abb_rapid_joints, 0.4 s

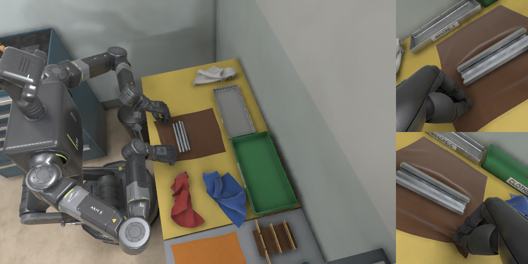R joints 82 44 -92 133 -145 82 -83, 417 -94 17, 1 16 -99, 100 -3 1, 0, tips 12 45 124, 21 46 124, 3 53 126, -13 47 122, -28 49 109. L joints 66 41 -74 131 32 -88 84, 424 85 15, 1 -16 -99, -100 0 -1, 0, tips 14 -47 123, 22 -49 125, 4 -49 124, -12 -46 122, -27 -49 109. Torso joints 213. Base. Camera 488 -621 1037, 7 51 -86, 97 -23 -6
T_ROB_R: MoveAbsJ [81.9,44.3,-92.1,132.8,-144.6,81.8,-82.8], vmax, fine, tool0;
T_ROB_R: g_MoveTo 0.0;
T_ROB_R: Set_thumb [12.2,45.3,123.9];
T_ROB_R: Set_index [20.7,45.5,124.0];
T_ROB_R: Set_middle [2.6,52.5,125.6];
T_ROB_R: Set_ring [-12.7,47.2,121.8];
T_ROB_R: Set_little [-28.0,48.9,109.0];
T_ROB_L: MoveAbsJ [65.5,41.5,-74.0,130.9,32.3,-87.6,84.3], vmax, fine, tool0;
T_ROB_L: g_MoveTo 0.0;
T_ROB_L: Set_thumb [13.5,-46.9,123.3];
T_ROB_L: Set_index [22.3,-49.4,125.4];
T_ROB_L: Set_middle [3.8,-48.9,124.3];
T_ROB_L: Set_ring [-11.9,-46.3,121.6];
T_ROB_L: Set_little [-27.1,-48.9,109.2];
Set_torso [212.8];
Set_base [0.0,0.0,0.0];

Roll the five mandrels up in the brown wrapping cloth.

T_ROB_R: MoveAbsJ [81.6,44.5,-92.3,132.7,-144.8,81.6,-82.8], vmax, fine, tool0;
T_ROB_R: Set_thumb [19.7,77.8,106.7];
T_ROB_R: Set_index [18.4,29.0,115.6];
T_ROB_R: Set_middle [4.6,41.2,120.4];
T_ROB_R: Set_ring [-12.7,47.8,121.8];
T_ROB_R: Set_little [-27.8,49.5,109.0];
T_ROB_L: MoveAbsJ [66.1,41.5,-73.4,131.3,33.3,-88.3,84.3], vmax, fine, tool0;
T_ROB_L: g_MoveTo 0.5;
T_ROB_L: Set_thumb [18.9,-76.2,107.0];
T_ROB_L: Set_index [18.2,-28.8,115.1];
T_ROB_L: Set_middle [5.0,-41.2,120.0];
T_ROB_L: Set_ring [-12.5,-47.9,121.9];
T_ROB_L: Set_little [-27.5,-49.6,109.2];
Set_base [-0.1,0.0,0.0];
